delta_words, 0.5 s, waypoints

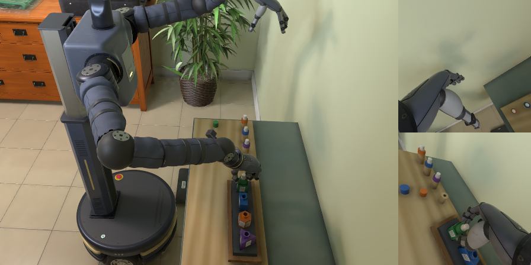R 165 878 759, 0 100 0, 88 0 47, 33, tips 15 23 124, 24 71 125, 7 70 125, -10 40 66, -21 39 59. L 257 535 1175, 0 100 0, -100 0 3, 96, tips 15 12 123, 21 -106 124, 4 -106 125, -13 -107 122, -28 -104 102. Base. Camera 985, 1 66 75, 100 -2 0

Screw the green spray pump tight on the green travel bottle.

R right 0 ccw 41t500501500i500499500m500500500r500500500l500500499 L right 0 B500500500
